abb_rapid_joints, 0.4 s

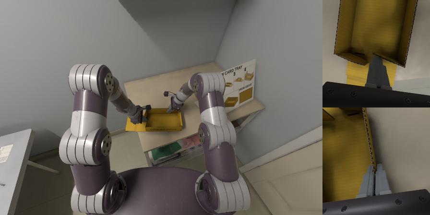R joints -5 62 -12 93 40 39 62, 544 -59 37, 4 41 -91, 100 0 4, 6. L joints -3 33 13 116 75 19 18, 451 101 61, 21 -33 -92, -97 1 -22, 0. Torso joints 668. Base. Camera 19 -1 737, 62 0 -79, -1 -100 0
T_ROB_R: MoveAbsJ [-4.7,62.2,-11.6,92.9,40.0,38.9,61.9], vmax, fine, tool0;
T_ROB_R: g_MoveTo 6.4;
T_ROB_L: MoveAbsJ [-2.5,32.5,12.5,116.1,74.9,19.2,18.0], vmax, fine, tool0;
T_ROB_L: g_MoveTo 0.0;
Set_torso [667.9];
Set_base [0.0,0.0,0.0];

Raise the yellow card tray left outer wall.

T_ROB_R: MoveAbsJ [-4.8,62.0,-11.5,93.3,40.9,38.0,61.0], vmax, fine, tool0;
T_ROB_R: g_MoveTo 0.0;
T_ROB_L: MoveAbsJ [11.1,33.6,8.9,117.9,61.0,26.1,25.2], vmax, fine, tool0;
T_ROB_L: g_MoveTo 62.0;
Set_base [0.0,0.1,0.0];
